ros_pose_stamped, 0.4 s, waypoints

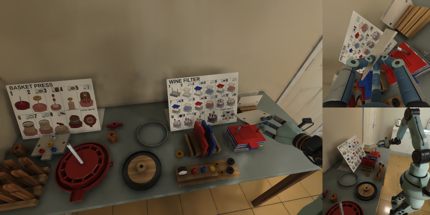R 425 -333 1041, 93 12 -35, -35 -4 -93, 0, tips 0 -10 146, 6 4 145, -5 4 146. Base. Head -9 44. Camera 51 197 1561, 71 -11 -69, -15 -99 0
pose: {position: {x: 0.4247, y: -0.3332, z: 1.0412}, orientation: {x: -0.618, y: 0.543, z: -0.374, w: 0.428}}
gripper: {position: 0.0000}
thumb: {thumb_x: 0.0000, thumb_y: -0.0101, thumb_z: 0.1463}
index: {index_x: 0.0060, index_y: 0.0039, index_z: 0.1448}
middle: {middle_x: -0.0053, middle_y: 0.0036, middle_z: 0.1456}
base: {forward: 0.0000, left: 0.0000, turn_left: 0.000}
head: {pan: -0.155, tilt: 0.763}

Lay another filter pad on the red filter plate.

pose: {position: {x: 0.3996, y: -0.3144, z: 1.0118}, orientation: {x: -0.502, y: 0.498, z: -0.500, w: 0.500}}
gripper: {position: 0.0151}
thumb: {thumb_x: 0.0000, thumb_y: 0.0123, thumb_z: 0.1321}
index: {index_x: -0.0096, index_y: -0.0120, index_z: 0.1313}
middle: {middle_x: 0.0117, middle_y: -0.0154, middle_z: 0.1296}
base: {forward: 0.0002, left: -0.0002, turn_left: 0.000}
